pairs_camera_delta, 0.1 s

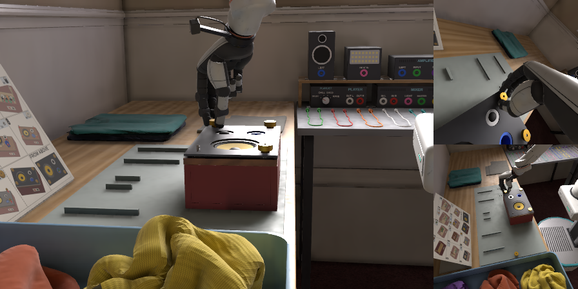R -2 -60 1181, 1 97 22, -39 -20 90, 16, tips 21 48 176, 34 86 178, 8 84 176, -14 57 89, -30 56 80. Base. Camera 347, -2 -97 -23

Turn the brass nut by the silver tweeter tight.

position x=-1 y=-1 z=+0 rotation rx=+0.4 ry=+24.1 rz=+5.2 grip=-15 thumb thumb_x=+3 thumb_y=+23 thumb_z=-8 index index_x=-2 index_y=-13 index_z=-4 middle middle_x=+0 middle_y=-7 middle_z=-3 ring ring_x=+0 ring_y=+1 ring_z=-4 little little_x=+1 little_y=+0 little_z=-2 | base forward=+0 left=+0 turn_left=+0.0
